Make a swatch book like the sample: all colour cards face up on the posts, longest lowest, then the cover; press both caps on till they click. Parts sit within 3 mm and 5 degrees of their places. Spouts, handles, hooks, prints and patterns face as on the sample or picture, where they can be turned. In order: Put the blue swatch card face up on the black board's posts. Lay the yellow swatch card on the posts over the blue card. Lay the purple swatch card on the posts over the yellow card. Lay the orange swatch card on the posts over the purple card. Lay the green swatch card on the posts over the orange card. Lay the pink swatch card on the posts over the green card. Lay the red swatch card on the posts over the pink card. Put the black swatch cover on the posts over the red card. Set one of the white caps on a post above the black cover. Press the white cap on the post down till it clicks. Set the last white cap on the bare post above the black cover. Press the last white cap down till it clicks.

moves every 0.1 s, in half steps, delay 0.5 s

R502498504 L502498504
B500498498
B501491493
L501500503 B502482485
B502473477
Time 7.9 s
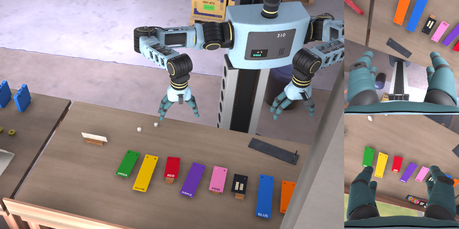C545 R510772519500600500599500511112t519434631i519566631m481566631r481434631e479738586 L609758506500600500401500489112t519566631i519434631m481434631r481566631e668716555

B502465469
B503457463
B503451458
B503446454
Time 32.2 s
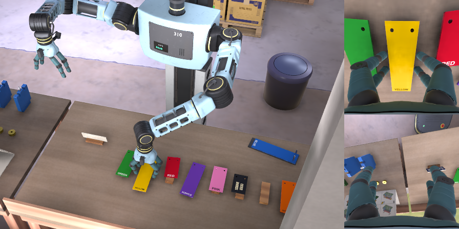C545 R382772584500600500592500460112t519434631i519566631m481566631r481434631e389738657 L479834500500600500596500474058t519537631i519463631m481463631r481536631e546752526

L503488502
L504478500
L508460502500502500500
L515448502500504500500
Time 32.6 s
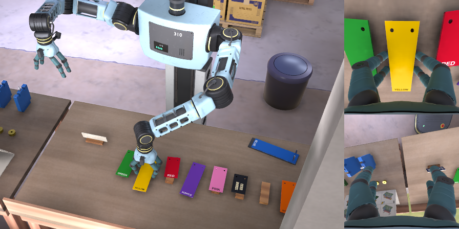C545 R382772584500600500592500460112t519434631i519566631m481566631r481434631e389738657 L479834500500600500596500474052t519534631i519466631m481466631r481534631e546752526

L531440507500512500500
L551442512500518500500
L578454517500530500500
L601470522500538500500
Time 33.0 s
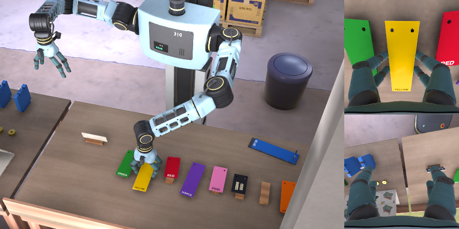C545 R382772584500600500592500460112t519434631i519566631m481566631r481434631e389738657 L479832500500600500596500473051t519534631i519467631m481467631r481534631e547751525

L620484526502546501500e616474502
L631492528502550501500
L637498532503552499500
L639500533501554498500
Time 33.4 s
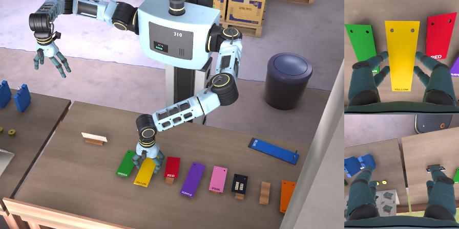C545 R382772584500600500592500460112t519434631i519566631m481566631r481434631e389738657 L484823501500600500595500467051t519534631i519467631m481467631r481534631e556745524

L639500533501554498500
L639500533501554498500
L640502531501554498500
L640500531501554498500
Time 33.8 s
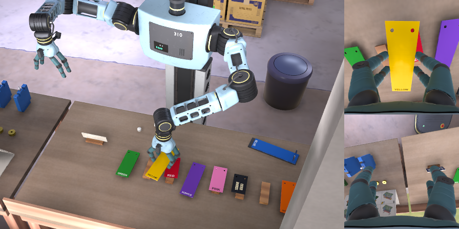C545 R382772584500600500592500460112t519434631i519566631m481566631r481434631e389738657 L501820504499600499584500446051t519534631i519467631m481467631r481534631e575742524

L640502531501554498500
L640500531501554498500
L638500530501556498500
L639502533501556498500
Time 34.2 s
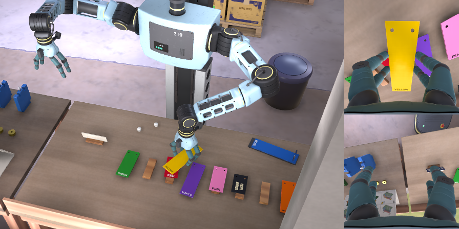C545 R382772584500600500592500460112t519434631i519566631m481566631r481434631e389738657 L522820508499600500566500425051t519534631i519467631m481467631r481534631e595742531

L639502533501554498500
L639502533501554498500
L640500531501554498500e558534631
L640502531499554497500e547534634
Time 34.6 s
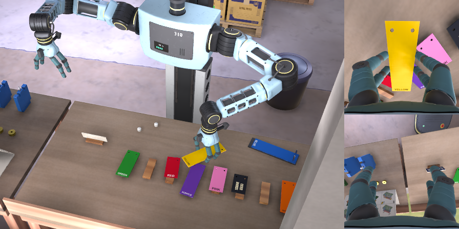C545 R382772584500600500592500460112t519434631i519566631m481566631r481434631e389738657 L544820512499600500542500409051t519534631i519467631m481467631r481534631e613744545

L640502531499554497500e533536630
L639502533499554497500
L640502531501554498500
L637506532501554498500
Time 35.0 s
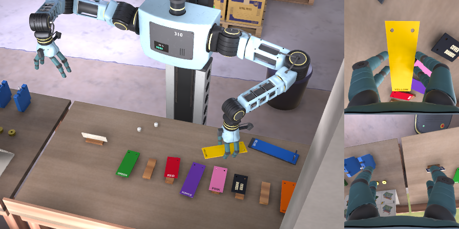C545 R382772584500600500592500460112t519434631i519566631m481566631r481434631e389738657 L565820517499600500514500401051t519534631i519467631m481467631r481534631e626749565

L629510530501550498500
L614514527499544497500e498502569
L590516522499534497500e496506549
L565516516499524497500
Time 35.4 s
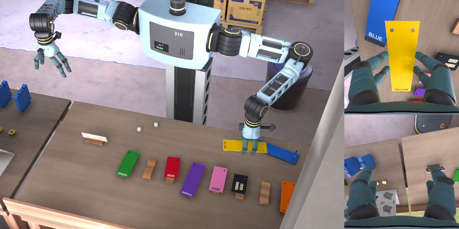C545 R382772584500600500592500460112t519434631i519566631m481566631r481434631e389738657 L586820521499600500485499401051t519534631i519467631m481467631r481534631e631754584

L540512511501514498500
L522510506501508498500
hold
hold
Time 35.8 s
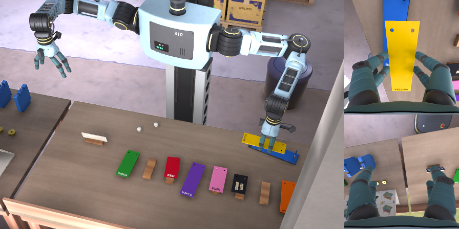C545 R382772584500600500592500460112t519434631i519566631m481566631r481434631e389738657 L605822525499600500460500408051t519534631i519467631m481467631r481534631e631754596

hold
hold
hold
hold
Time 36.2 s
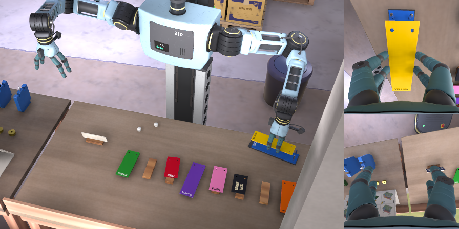C545 R382772584500600500592500460112t519434631i519566631m481566631r481434631e389738657 L611824526500600500452500412051t519534631i519467631m481467631r481534631e631755598

L499500502
hold
hold
L499500502
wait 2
L507500497
L516500493
L522502490
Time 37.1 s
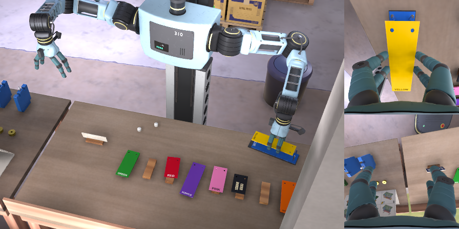C545 R382772584500600500592500460112t519434631i519566631m481566631r481434631e389738657 L611825526500600501452501412051t519534631i519467631m481467631r481534631e631755598

L526502488
L520504491
L513504494
L508508498
L504510500
L502512501
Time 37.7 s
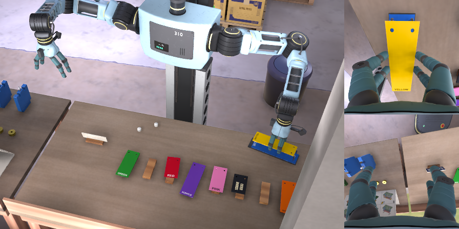C545 R382772584500600500592500460112t519434631i519566631m481566631r481434631e389738657 L614825525500600501452501412051t519534631i519467631m481467631r481534631e631754597

L501510503
L501508503
hold
hold
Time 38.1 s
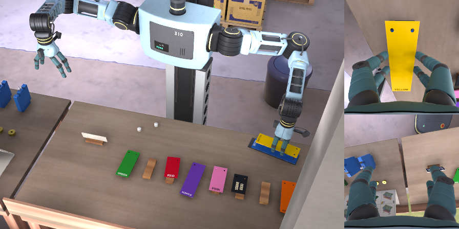C545 R382772584500600500592500460112t519434631i519566631m481566631r481434631e389738657 L616826524500600501452501412051t519534631i519467631m481467631r481534631e631754596

hold
hold
L502500501
hold
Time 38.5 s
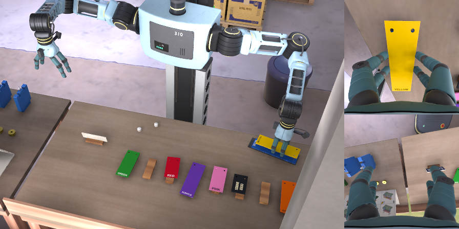C545 R382772584500600500592500460112t519434631i519566631m481566631r481434631e389738657 L616827524500600500452501412051t519534631i519467631m481467631r481534631e631754596

hold
hold
hold
L502500501
hold
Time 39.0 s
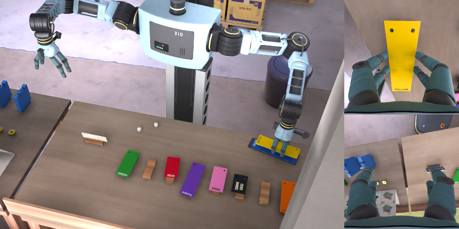C545 R382772584500600500592500460112t519434631i519566631m481566631r481434631e389738657 L616828524500600500452501412051t519534631i519467631m481467631r481534631e631754596

hold
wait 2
L502508501
L502516501
L502522501
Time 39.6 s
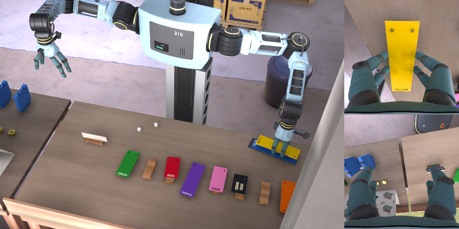C545 R382772584500600500592500460112t519434631i519566631m481566631r481434631e389738657 L616828524500600501452501412051t519534631i519467631m481467631r481534631e631754596

L499524502e499510497
L499524502e499510497
L499524502e499510497
L502518501e500502496
L502514501t500499500i500502500m500502500
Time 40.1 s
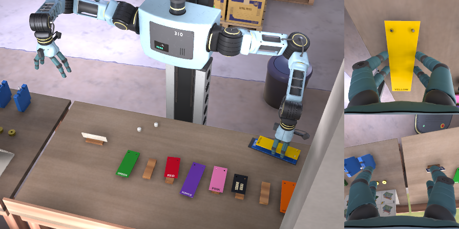C545 R382772584500600500592500460112t519434631i519566631m481566631r481434631e389738657 L616830524500600501452501412051t519534631i519467631m481467631r481534631e631754595

Li500501500m500501500r500499500
Lt500501500i500499500m500499500r500501500
Lt500503500i500497500m500497500r500504500
Lt500505500i500496500m500496500r500505500
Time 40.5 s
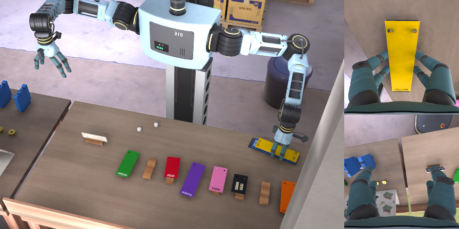C545 R382772584500600500592500460112t519434631i519566631m481566631r481434631e389738657 L616833523500600501452501412051t519534631i519467631m481467631r481534631e631755595

Li500496500m500496500r500504500
Lt500502500
hold
hold
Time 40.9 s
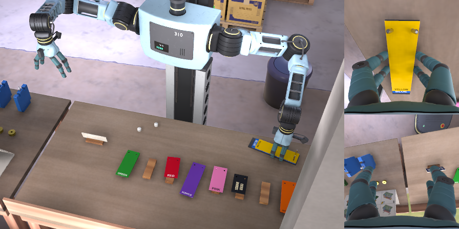C545 R382772584500600500592500460112t519434631i519566631m481566631r481434631e389738657 L616834523500600501452501412053t519535631i519466631m481466631r481535631e631755594

hold
L499488502
L499476502t500501500i500498500m500498500r500501500
L497458501500498500500
L491444499500496500500
L480438495500488500500t500501500
L464440490500480500500e500502493
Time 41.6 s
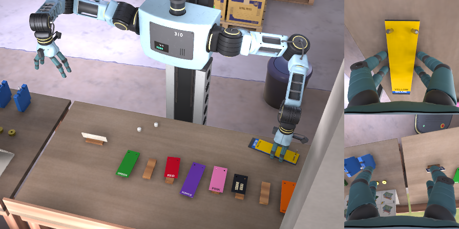C545 R382772584500600500592500460112t519434631i519566631m481566631r481434631e389738657 L616834523500600501452501412061t519539631i519462631m481462631r481539631e631755594

L445454483500470500500
L427470474500462500500
L414484469500454500500
L404492465499448502500
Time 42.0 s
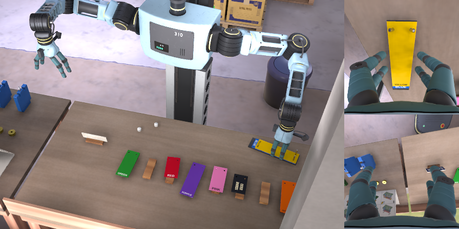C545 R382772584500600500592500460112t519434631i519566631m481566631r481434631e389738657 L616828523500600500453500412063t519539631i519461631m481461631r481539631e631754596

L401496466499446502500
L400498465499446502500
L400500465499446502500
L400500465500446500500
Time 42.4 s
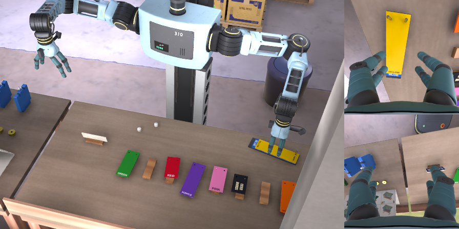C545 R382772584500600500592500460112t519434631i519566631m481566631r481434631e389738657 L607821520501600500468500405063t519540631i519460631m481460631r481539631e631754590

L399500467500444500500
L399498467499444502500
L397498465499444502500
L397498465499446502500
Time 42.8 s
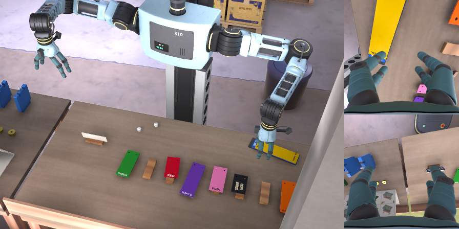C545 R382772584500600500592500460112t519434631i519566631m481566631r481434631e389738657 L592821515500600500495500400063t519540631i519460631m481460631r481539631e630752578

L398498464499446502500
L400498465499446502500
L400500465499444502500e431474414
L399500467499444502500e425476415
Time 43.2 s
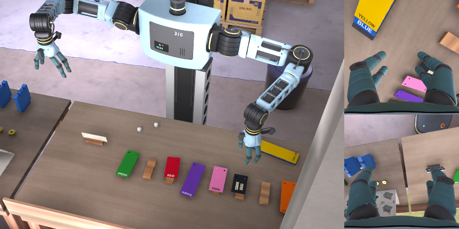C545 R382772584500600500592500460112t519434631i519566631m481566631r481434631e389738657 L576821509501600500525500403063t519540631i519460631m481460631r481539631e625748563

L400498465499444502500e423472423
L400498465499446502500e416482426
L400502465499446502500e414486434
L401508466499446502500
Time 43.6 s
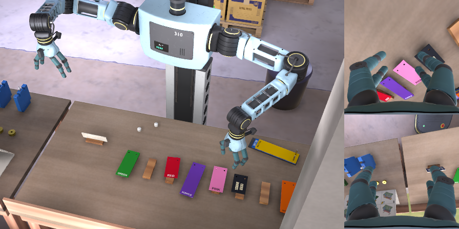C545 R382772584500600500592500460112t519434631i519566631m481566631r481434631e389738657 L560821504501600500551500414063t519540631i519460631m481460631r481539631e616745548

L408520470500450500500
L421526473499456502500
L438532479497466501500
L455534485499476502500
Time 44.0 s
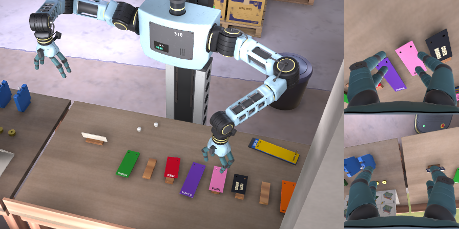C545 R382772584500600500592500460112t519434631i519566631m481566631r481434631e389738657 L544821498501600500574500433063t519540631i519460631m481460631r481539631e603742537

L473528491499484502500
L488522497
L496514500
hold
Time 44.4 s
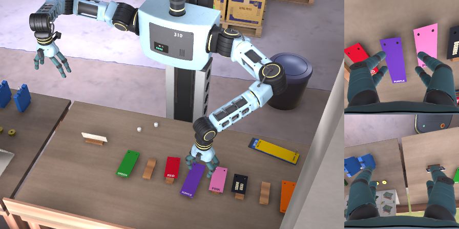C545 R382772584500600500592500460112t519434631i519566631m481566631r481434631e389739657 L530824493501600501589500455063t519540631i519460631m481460631r481539631e590742529

hold
hold
hold
hold
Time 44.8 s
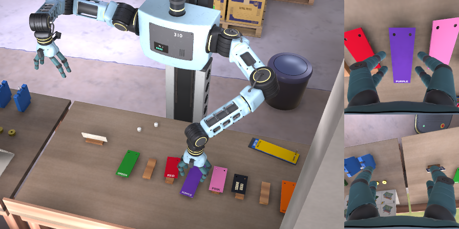C545 R382772584500600500592500460112t519434631i519566631m481566631r481434631e389739657 L525828492500600501593500463063t519540631i519460631m481460631r481539631e586744527

hold
L503498502
hold
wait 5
L503506499
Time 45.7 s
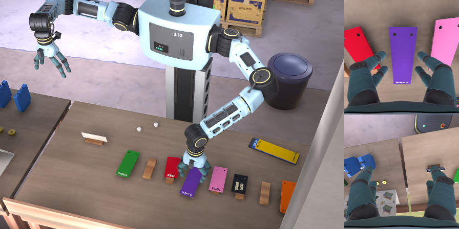C545 R382772584500600500592500460112t519434631i519566631m481566631r481434631e389739657 L525829492500600500593500463063t519540631i519460631m481460631r481539631e586744528

L505512499
L505518499
L504520500
L502518501t500498500i500504500m500503500r500496500
L502516501t500497500i500503500r500498500
L502510501i500504500m500503500r500496500
Lt500500499i500501500m500500499r500500499
L502502501t500499500m500501500
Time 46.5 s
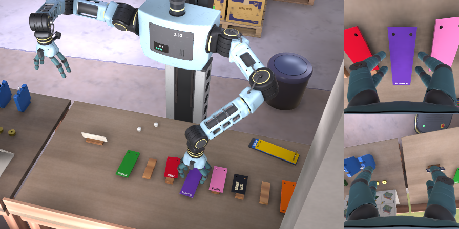C545 R382772584500600500592500460112t519434631i519566631m481566631r481434631e389739657 L526831491500600500593500463063t519540631i519460631m481460631r481539631e586745527

Lt500495500i500504500m500505500r500496500
Lt500497500m500504500r500496500
Lt500496500m500504500r500496500
Li500504500m500503500r500497500
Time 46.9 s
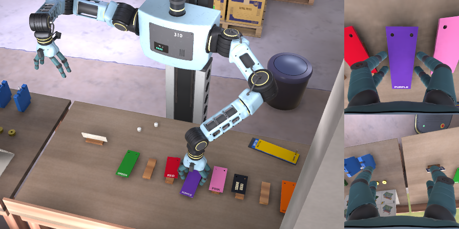C545 R382772584500600500592500460112t519434631i519566631m481566631r481434631e389739657 L526833491500600500593500463058t519537631i519463631m481463631r481537631e586746527

hold
Lr500497500
hold
hold
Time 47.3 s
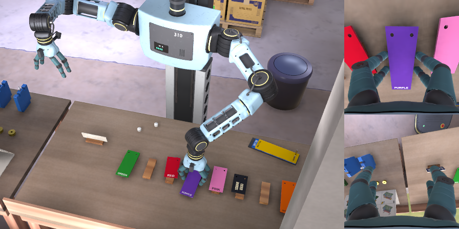C545 R382772584500600500592500460112t519434631i519566631m481566631r481434631e389739657 L526833491500600500593500463053t519534631i519466631m481466631r481534631e585746527

L502490501i500503499
L503478502
L505460503500502500500
L511448505500504500500
L522442511500512500500
L536442515500520500500
L554456523500530500500
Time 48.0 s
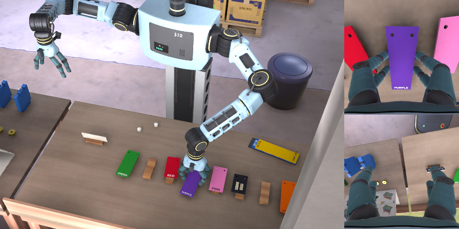C545 R382772584500600500592500460112t519434631i519566631m481566631r481434631e389739657 L526832491500600500593500463051t519534631i519467631m481466631r481534631e586746527

L571472529500540500500
L586486536500546500500
L594494538501550498500
L597498540501552498500e579504559
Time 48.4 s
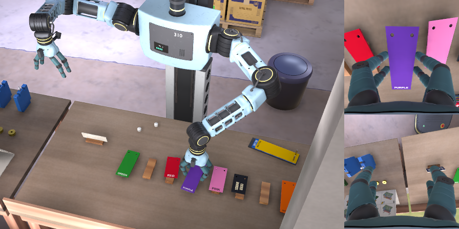C545 R382772584500600500592500460112t519434631i519566631m481566631r481434631e389739657 L528824492500600500591500459051t519534631i519467631m481466631r481534631e590743529

L597498540501554498500
L598500543500556500500
L599500541500556500500
L599500541500556500500
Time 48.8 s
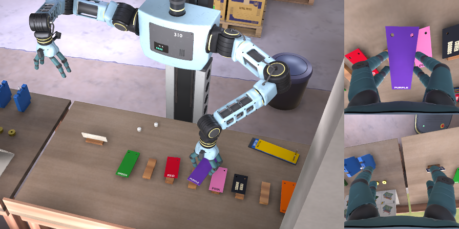C545 R382772584500600500592500460112t519434631i519566631m481566631r481434631e389739657 L540821497500600500580500439051t519534631i519467631m481466631r481534631e602742536

L599500541501554498500
L597500540501554498500
L597500540501554498500
L597500540501556498500
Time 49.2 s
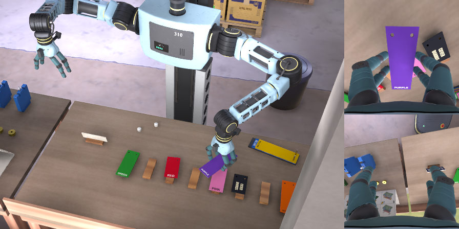C545 R382772584500600500592500460112t519434631i519566631m481566631r481434631e389738657 L555821503500600499558500419051t519534631i519467631m481466631r481534631e615744547

L599500541501556498500
L598500543500556500500
L598500543500554500500e522526598
L598500543498554499500e515528595
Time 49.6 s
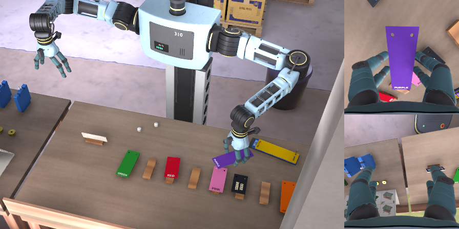C545 R382772584500600500592500460112t519434631i519566631m481566631r481434631e389738657 L570821508499600500533500405051t519534631i519467631m481466631r481534631e624748561

L599500541499554497500
L599502541501554498500
L597504540501554498500
L589508538501550498500
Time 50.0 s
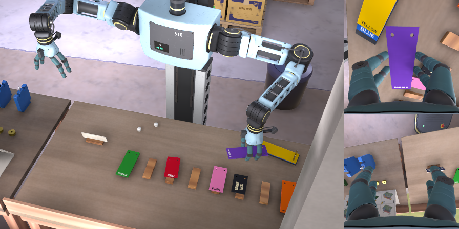C545 R382772584500600500592500460112t519434631i519566631m481566631r481434631e389738657 L586821514499600500503500400051t519534631i519467631m481466631r481534631e629752576

L578512533498546499500
L561514527498536499500e496506545
L546514521500526500500
L528512512
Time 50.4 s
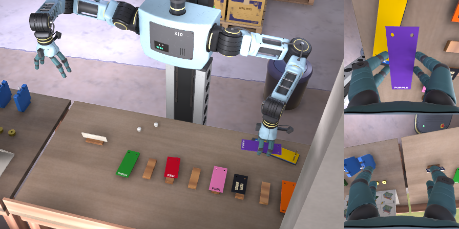C545 R382772584500600500592500460112t519434631i519566631m481566631r481434631e389738657 L601821520499600500475500403051t519534631i519467631m481466631r481534631e631755590

L515510507501508498500
hold
hold
hold
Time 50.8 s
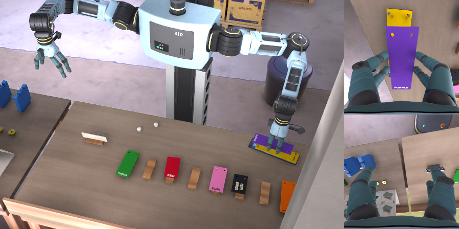C545 R382772584500600500592500460112t519434631i519566631m481566631r481434631e389738657 L611823524499600499455499411051t519534631i519467631m481466631r481534631e631755598

hold
hold
hold
L499500502
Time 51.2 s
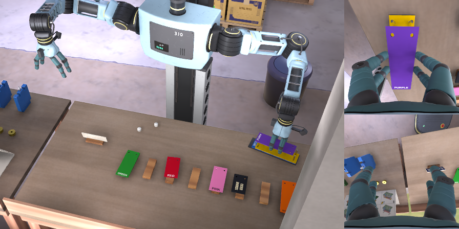C545 R382772584500600500592500460112t519434631i519566631m481566631r481434631e389738657 L613824525500600500452500412051t519534631i519467631m481466631r481534631e631755598

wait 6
L508500498
L516502493
L522504490
L526504488
L522504490
L516504493
L508508498
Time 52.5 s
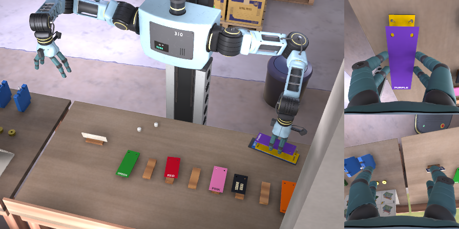C545 R382772584500600500592500460112t519434631i519566631m481566631r481434631e389738657 L614825525500600500452500412051t519534631i519467631m481466631r481534631e631755598

L504510500
L502512501
L501510503
L501508503
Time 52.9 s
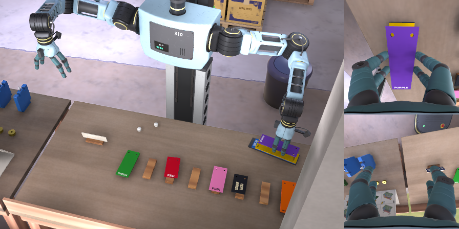C545 R382772584500600500592500460112t519434631i519566631m481566631r481434631e389738657 L617825523500600500452500412051t519534631i519467631m481466631r481534631e631755596

hold
hold
hold
hold
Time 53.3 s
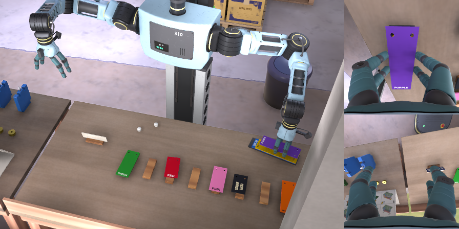C545 R382772584500600500592500460112t519434631i519566631m481566631r481434631e389738657 L618827523500600500452500412051t519534631i519467631m481466631r481534631e631755596

L499500502
hold
hold
hold
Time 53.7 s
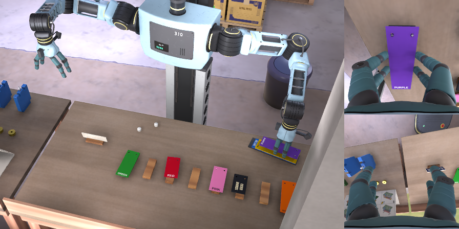C545 R382772584500600500592500460112t519434631i519566631m481566631r481434631e389738657 L618828523500600500452500412051t519534631i519467631m481466631r481534631e631755596

hold
L502510501
L501518503
L501526503e499508497
L499528502
L500524500
L500518500i500502500r500498500
L502512501t500499500i500501500m500501500r500499500
Lt500501500i500499500m500499500r500501500
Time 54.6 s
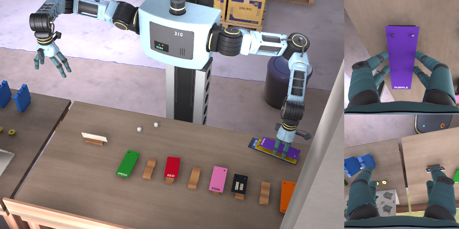C545 R382772584500600500592500460112t519434631i519566631m481566631r481434631e389738657 L618830523500600500452500412051t519534631i519467631m481466631r481534631e631755595

Lt500504500i500497500m500496500r500503500
Lt500505500i500496500m500495500r500504500
Lt500503500m500496500
Li500497500
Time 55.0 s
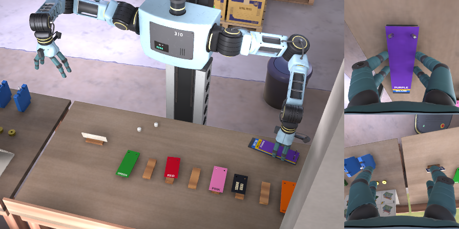C545 R382772584500600500592500460112t519434631i519566631m481566631r481434631e389738657 L618833523500600500452500412051t519534631i519467631m481466631r481534631e631756594

hold
L499498502r500501500
hold
hold
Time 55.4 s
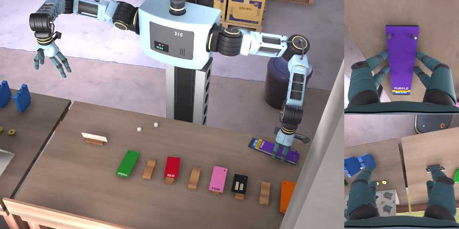C545 R382772584500600500592500460112t519434631i519566631m481566631r481434631e389738657 L618834523500600500452500412058t519538631i519464631m481463631r481537631e631756594

L501490503
L502478501t500502500i500498500m500498500r500502500
L500460500499498502500
L500446496499494502500
L499440490500488500500
L499442483500480500500e500504493
